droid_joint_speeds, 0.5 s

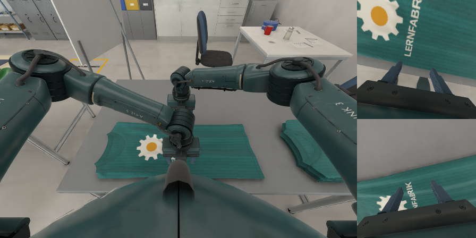R joints 88 6 -109 66 -84 72 59, 525 -11 896, 0 -1 -100, -1 -100 1, 72. L joints 91 11 -112 112 -98 69 102, 318 -8 895, 0 -1 -100, 0 -100 1, 72. Torso joints 436. Base. Head 0 49. Camera 107 0 1361, 66 0 -75, 0 -100 0

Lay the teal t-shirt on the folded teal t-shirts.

[-0.20, -0.09, -0.07, -0.19, -0.09, -0.15, -0.04, 0.35, -0.22, -0.07, -0.16, -0.16, -0.23, -0.12, 0.02, 0.35, 0.000, 0.000, 0.000, 0.000, 0.00, 0.00]
